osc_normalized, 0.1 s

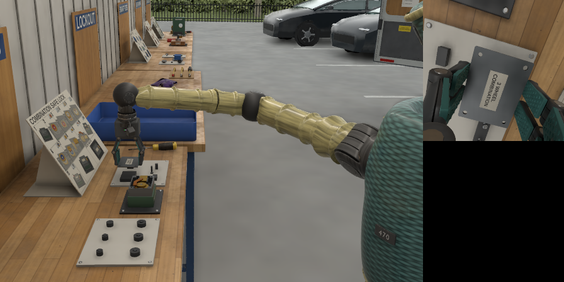R 593 -812 81, 0 0 -100, 91 -40 0, 70. Base. Camera 961 608 660, -41 -85 -33, -90 43 2

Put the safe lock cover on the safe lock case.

[-0.007, 0.109, 0.059, 0.000, 0.000, 0.000, -0.10, 0.000, 0.000, 0.000]
